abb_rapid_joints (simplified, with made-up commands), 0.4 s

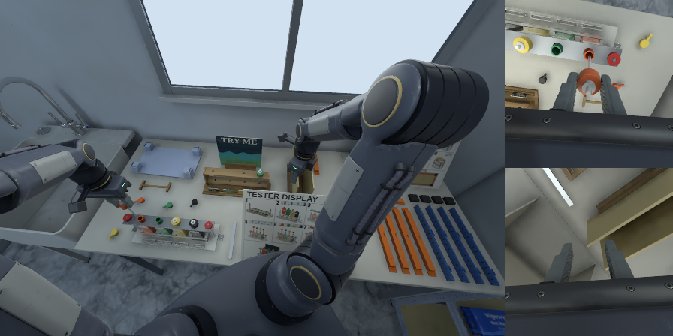R joints -15 14 -42 117 -13 45 -47, 350 -359 212, 0 0 -100, 50 -87 0, 42. L joints -26 30 -30 97 -6 57 156, 473 217 245, -1 -1 -100, 44 90 -1, 29. Torso joints 592. Base. Head -25 52. Camera 41 -32 798, 56 -26 -79, -42 -91 0
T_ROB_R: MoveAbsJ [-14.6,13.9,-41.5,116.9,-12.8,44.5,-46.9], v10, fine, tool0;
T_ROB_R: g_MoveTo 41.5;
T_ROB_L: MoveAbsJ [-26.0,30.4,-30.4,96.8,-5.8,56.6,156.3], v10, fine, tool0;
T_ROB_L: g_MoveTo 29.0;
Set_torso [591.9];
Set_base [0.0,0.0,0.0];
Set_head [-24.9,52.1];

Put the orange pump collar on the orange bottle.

T_ROB_L: MoveAbsJ [-25.3,31.5,-30.2,97.4,-5.4,54.8,155.9], v20, fine, tool0;
T_ROB_L: g_MoveTo 19.2;
Set_base [0.0,-0.1,0.0];
Set_head [-24.8,52.1];
